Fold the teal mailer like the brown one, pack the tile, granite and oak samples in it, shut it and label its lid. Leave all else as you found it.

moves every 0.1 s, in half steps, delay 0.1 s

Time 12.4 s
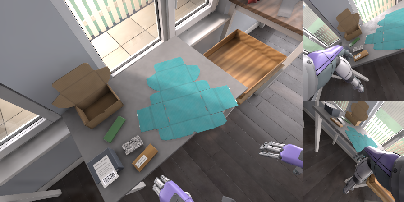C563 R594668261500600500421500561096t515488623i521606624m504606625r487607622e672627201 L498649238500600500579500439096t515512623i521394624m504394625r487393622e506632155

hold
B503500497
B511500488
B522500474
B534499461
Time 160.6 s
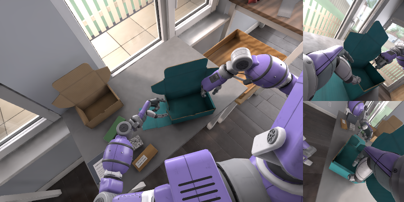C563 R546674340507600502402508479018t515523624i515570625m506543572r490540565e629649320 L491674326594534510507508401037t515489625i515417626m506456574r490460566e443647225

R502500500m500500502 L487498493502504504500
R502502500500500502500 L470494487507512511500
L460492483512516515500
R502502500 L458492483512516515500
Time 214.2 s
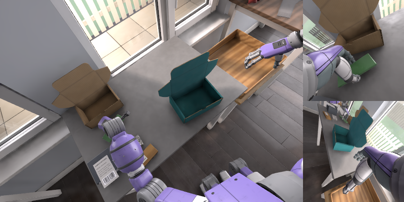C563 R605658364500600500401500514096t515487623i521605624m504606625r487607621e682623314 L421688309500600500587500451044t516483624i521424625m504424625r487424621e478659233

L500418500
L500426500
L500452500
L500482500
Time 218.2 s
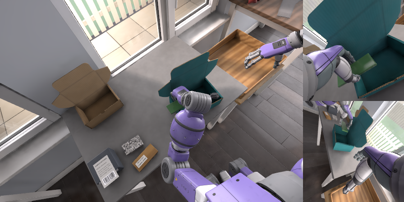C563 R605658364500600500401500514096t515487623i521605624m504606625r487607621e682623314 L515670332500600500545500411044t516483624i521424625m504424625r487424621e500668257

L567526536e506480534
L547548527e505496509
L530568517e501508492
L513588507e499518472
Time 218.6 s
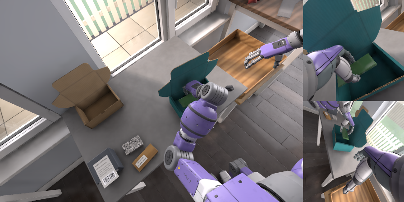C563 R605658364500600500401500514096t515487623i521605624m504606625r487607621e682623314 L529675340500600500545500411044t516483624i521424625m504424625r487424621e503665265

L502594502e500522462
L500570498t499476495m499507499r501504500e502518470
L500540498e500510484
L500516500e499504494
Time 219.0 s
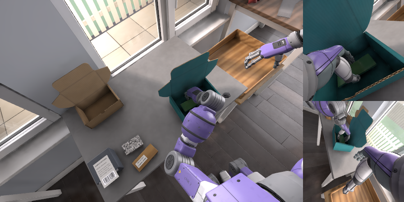C563 R605658364500600500401500514096t515487623i521605624m504606625r487607621e682623314 L531693341500600500545500411044t515483624i521424625m504424625r488424622e503669258

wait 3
Lt500479496i499512498m500506499
Lt500491499i500505500m500503500r500502500
Lt500501500i501500500m500499500r500499500
L500502500t500501500i500499500
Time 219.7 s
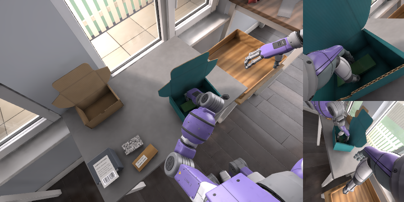C563 R605658364500600500401500514096t515487623i521605624m504606625r487607621e682623314 L531694341500600500545500411047t515486625i521423626m503423625r488423622e503669258

Lt500501500i500498500m500498500r500498500
Lt500501500i500498500m500497500r500497500
Lt500504500i500495500m500495500r500495500
Lt500506500i500492500m500491500r500493500
Lt500504500i500491500m501492500
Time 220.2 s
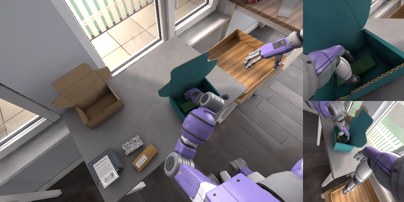C563 R605658364500600500401500514096t515487623i521605624m504606625r487607621e682623314 L531694341500600500545500411056t515490625i521418626m503418625r488417622e503669258

Li500493500m501493500
Li500496499
Li500499499
Li500503500m500501500
Lt500495500
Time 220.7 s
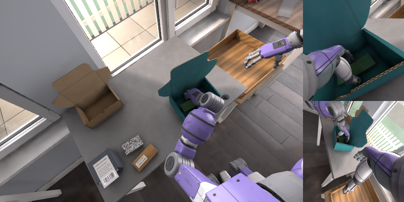C563 R605658364500600500401500514096t515487623i521605624m504606625r487607621e682623314 L531694341500600500545500411064t515491625i521412625m504412625r488415622e503669258

Lt500489499i500506500m500503500
Lt501485499i500507500m500505500
Lt500491499i500506500m500505500
Lt500495499i500504500m500506500r500509500
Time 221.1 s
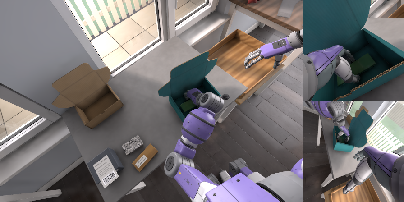C563 R605658364500600500401500514096t515487623i521605624m504606625r487607621e682623314 L531694341500600500545500411050t515482624i521418625m504415625r488415622e503669258

Lt500498500m500504500
L500498498i500503500m500502500
L502466496t500499500i500501500m500499500r500499500
L504426496t500499500i500498500m500498500r500495500
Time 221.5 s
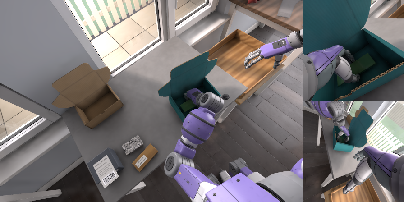C563 R605658364500600500401500514096t515487623i521605624m504606625r487607621e682623314 L531694340500600500545500411048t516483624i521420625m504420625r488421622e503669258

L499402494t500500499i500497500m500497500r500494500
L493406489t500503500i500497500m500496500r500494500
L476424481t500511500i500492500m500491500r500491500
L457444473t500517500i500487500m500487500r500487499
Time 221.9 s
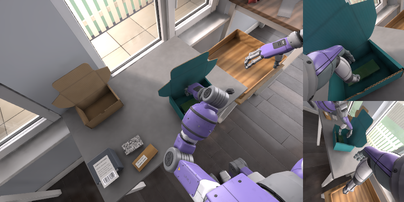C563 R605658364500600500401500514096t515487623i521605624m504606625r487607621e682623314 L531677339501600500545500411051t516483624i521417625m504416625r488415622e502665264

L433468464t500519500i500484500m500484500r500486499e450486472
L418486457t499514500i500490500m500490500r500489499
L408496452m500497500r500496500
L406500451t500503500r500501500
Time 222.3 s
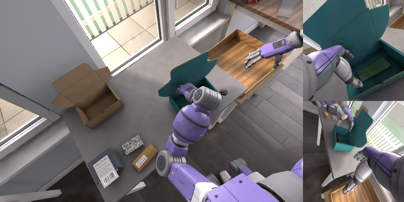C563 R605658364500600500401500514096t515487623i521605624m504606625r487607621e682623314 L519669332500600500545500411089t515504624i521400625m504399625r488399621e493663259

L406500453r500502500
L404500451
L406500451
L408500450
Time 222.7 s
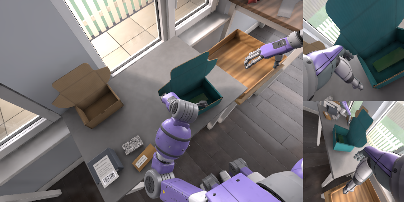C563 R605658364500600500401500514096t515487623i521605624m504606625r487607621e682623314 L497669321501600500545500411092t515507624i521400625m504400625r488399621e480661238

L411498448498498502500e458470416
L411496444498496502500
L412496440500494500500
L414498438500494500500
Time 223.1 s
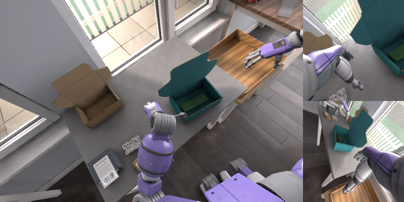C563 R605658364500600500401500514096t515487623i521605624m504606625r487607621e682623314 L478669309500600500547500411092t515507624i521400625m504400625r488399621e473654220

L416496437500494500500
L414496436500494500500
L418500439500494500500
L425508442500494502500e509484441
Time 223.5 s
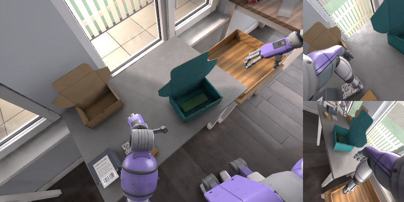C563 R605658364500600500401500514096t515487623i521605624m504606625r487607621e682623314 L463668298500600500550500413092t515507624i521400625m504400625r488399621e471648207

L438526453
L454542465498498500500
L473536479498498500500
L489516491
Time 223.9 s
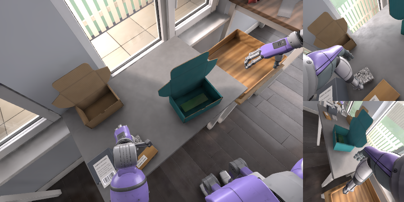C563 R605658364500600500401500514096t515487623i521605624m504606625r487607621e682623314 L450673288500600500552500415092t515507624i521400625m504400625r488399621e474647196

hold
L500500502
hold
hold
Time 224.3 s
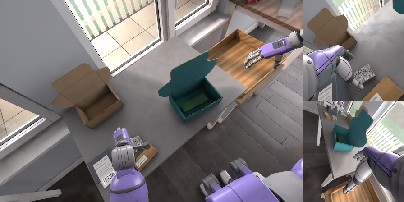C563 R605658364500600500401500514096t515487623i521605624m504606625r487607621e682623314 L448675287500600500552500415092t515507624i521400625m504400625r488399621e475648196

hold
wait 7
L498530502500498500500t500494500i500505500m500505500r500506500
L498562502
L500582502502498500500t500495500i500504500m500505500r500506500
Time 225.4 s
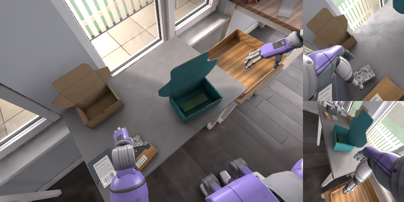C563 R605658364500600500401500514096t515487623i521605624m504606625r487607621e682623314 L448678287500600499553500415085t515503624i521403626m504403625r488403621e476650195

L500578500t500495500i500504500m500505500r500506500
L500566500t500495500i500505500m500505500r500506500
L500546500t500495500m500505500r500505500
L500526500t500495500i500504500m500505500r500505500
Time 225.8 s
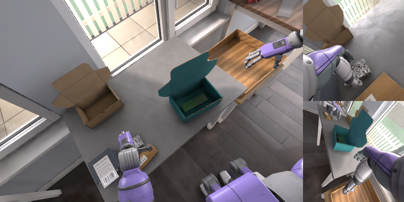C563 R605658364500600500401500514096t515487623i521605624m504606625r487607621e682623314 L448692287500600500554500416074t515498624i521408626m504408625r488410621e480654195

Lt500495500i500505500m500505500r500505500
Lt500495500m500505500r500505500
Lt500495500i500504500m500505500r500505500
Lt500495500i500505500m500505500r500505500
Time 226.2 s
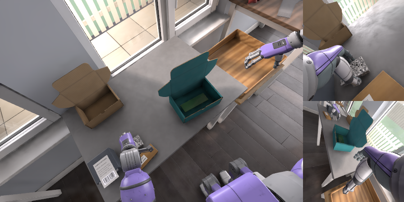C563 R605658364500600500401500514096t515487623i521605624m504606625r487607621e682623314 L448695287500600501554501416064t515493624i521414625m504414625r488416621e481656195

Lt500495500i500505500m500505500r500505500
Lt499500500i500505500m500505500r500505500
Lt500501500i500505500m500505500r500505500
Li500505500m500505500r500499500
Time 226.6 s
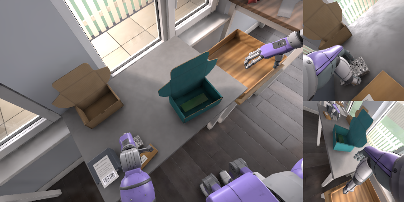C563 R605658364500600500401500514096t515487623i521605624m504606625r487607621e682623314 L448695287500600500554500416056t515491624i521419625m504420625r488422621e481656195

Li500505500m500505500r500499500
Li500505500m500499500
Li500505500
Lt500494500i500502500m500502500
Lt500485499i500507499m500505499r500502500
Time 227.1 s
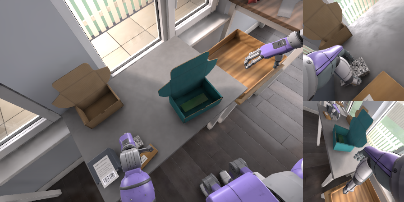C563 R605658364500600500401500514096t515487623i521605624m504606625r487607621e682623314 L448695287500600501554501416054t515493624i521424626m504422625r488422622e481656195

Lt501477498i500512498m500507499r500503500
Lt501475497i500514497m500508498
Lt501475497i499516497m500510498r500503500
Lt501475496
Lr500503499
Li500515497m500509498r500503499
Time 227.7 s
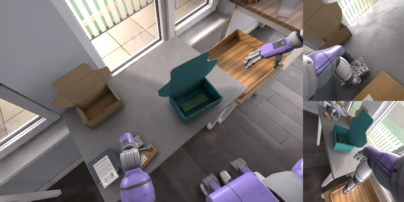C563 R605658364500600500401500514096t515487623i521605624m504606625r487607621e682623314 L448695287500600501554501416050t515490624i521425626m504424625r488424622e481656195

L500498500
L500490500
L500476500
L498456500
L498436502
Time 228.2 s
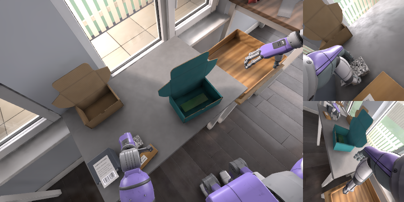C563 R605658364500600500401500514096t515487623i521605624m504606625r487607621e682623314 L448692287500600500554500416050t516490624i521425626m504424625r487424621e481655195

L500426502
L500420500
L500418500
L500426500
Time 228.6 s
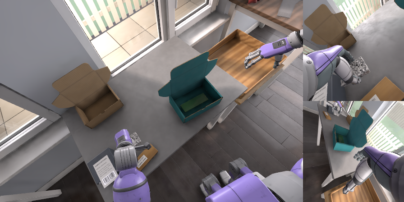C563 R605658364500600500401500514096t515487623i521605624m504606625r487607621e682623314 L448677287500600500554500416050t516490624i521425626m504424625r487424621e476650195

L500460500
L500486500
hold
hold
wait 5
